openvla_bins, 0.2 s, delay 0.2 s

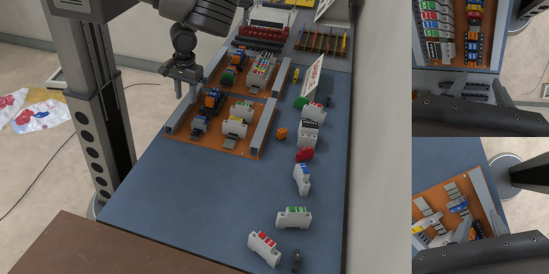R -67 -132 1077, -1 75 66, -87 -33 36, 42. L 132 -481 1366, 0 75 66, -87 -32 36, 56. Base. Camera 712, 1 -75 -66

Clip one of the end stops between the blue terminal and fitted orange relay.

128 128 128 128 128 128 97 128 128 128 128 128 128 130 140 127 107
